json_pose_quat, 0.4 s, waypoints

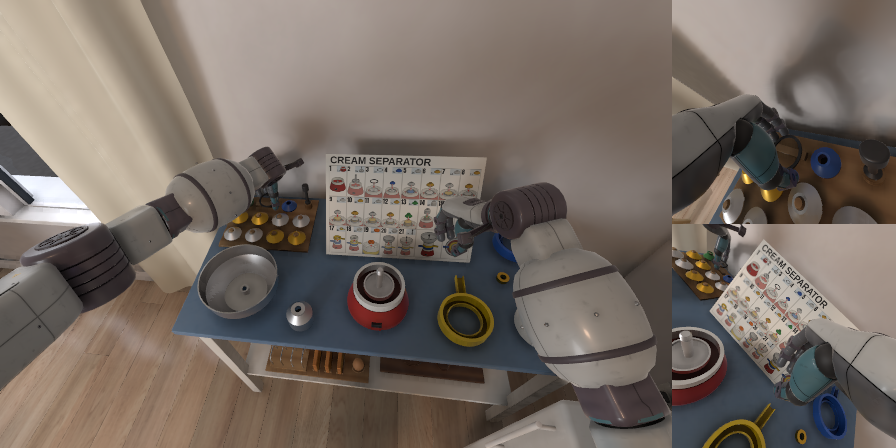R 586 -497 186, 0 0 -100, 99 16 0, 26, tips 21 35 153, 34 82 154, 9 81 154. L 928 -19 62, 3 1 -100, -85 -53 -3, 64, tips 21 -15 153, 34 -100 155, 9 -100 155. Base. Camera 147 -222 810, 65 -1 -76, -8 -99 -6
{"right": {"position": [0.586, -0.497, 0.186], "rotation": [0.002, -0.649, -0.761, 0.002], "gripper": 0.026, "thumb": [0.021, 0.035, 0.153], "index": [0.034, 0.082, 0.154], "middle": [0.009, 0.081, 0.154]}, "left": {"position": [0.928, -0.019, 0.062], "rotation": [0.013, -0.873, 0.487, -0.008], "gripper": 0.064, "thumb": [0.021, -0.015, 0.153], "index": [0.034, -0.100, 0.155], "middle": [0.009, -0.100, 0.155]}, "base": [0.000, 0.000, 0.000]}

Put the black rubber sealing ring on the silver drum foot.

{"right": {"gripper": 0.027, "thumb": [0.021, 0.034, 0.153], "index": [0.033, 0.082, 0.154], "middle": [0.009, 0.082, 0.155]}, "left": {"position": [0.860, -0.073, 0.097], "rotation": [0.010, -0.845, 0.535, -0.006], "gripper": 0.062, "thumb": [0.021, -0.017, 0.153], "index": [0.034, -0.099, 0.155], "middle": [0.009, -0.099, 0.155]}}
